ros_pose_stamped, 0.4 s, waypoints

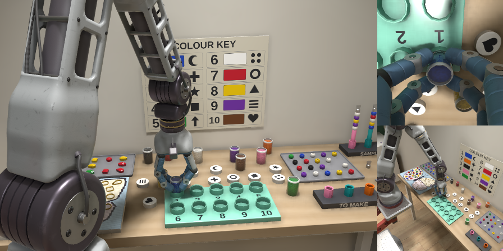R 622 -203 51, 0 -1 -100, 3 100 -1, 12, tips 19 -15 146, 18 14 146, -18 13 146, -18 -13 146. Camera -156 -170 537, 92 -8 -39, -10 -99 -3
pose: {position: {x: 0.6224, y: -0.2035, z: 0.0512}, orientation: {x: 0.017, y: 1.000, z: -0.005, w: 0.002}}
gripper: {position: 0.0124}
thumb: {thumb_x: 0.0187, thumb_y: -0.0147, thumb_z: 0.1461}
index: {index_x: 0.0184, index_y: 0.0137, index_z: 0.1459}
middle: {middle_x: -0.0184, middle_y: 0.0133, middle_z: 0.1458}
ring: {ring_x: -0.0184, ring_y: -0.0133, ring_z: 0.1458}

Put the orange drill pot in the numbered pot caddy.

pose: {position: {x: 0.6231, y: -0.2047, z: 0.0718}, orientation: {x: 0.017, y: 1.000, z: -0.002, w: 0.005}}
gripper: {position: 0.0260}
thumb: {thumb_x: 0.0187, thumb_y: -0.0207, thumb_z: 0.1461}
index: {index_x: 0.0184, index_y: 0.0209, index_z: 0.1469}
middle: {middle_x: -0.0184, middle_y: 0.0206, middle_z: 0.1468}
ring: {ring_x: -0.0184, ring_y: -0.0206, ring_z: 0.1468}
